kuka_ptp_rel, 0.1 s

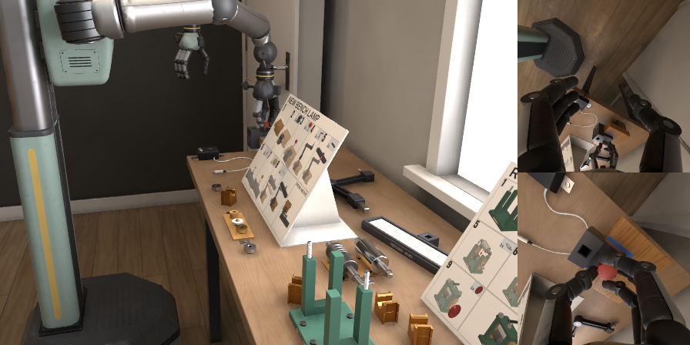R joints 97 1 -114 65 -71 17 112, 602 -6 127, -1 1 -100, 74 67 0, 25, tips 0 -16 144, 23 2 141, 0 26 147, -23 3 141. L joints 133 55 -125 131 -76 19 12, 404 272 260, -1 0 -100, 86 51 -1, 75, tips 0 48 145, 23 -45 147, 0 -45 147, -23 -45 147. Torso joints 727. Base. Camera 181 -1601 557, 23 91 -35, 97 -24 0

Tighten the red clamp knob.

R: PTP_REL {A1 -0.20, A2 0.15, A3 0.44, A4 -0.02, A5 -0.33, A6 -0.35, A7 1.66}
R: GRIP(10.0)
L: GRIP(76.3)
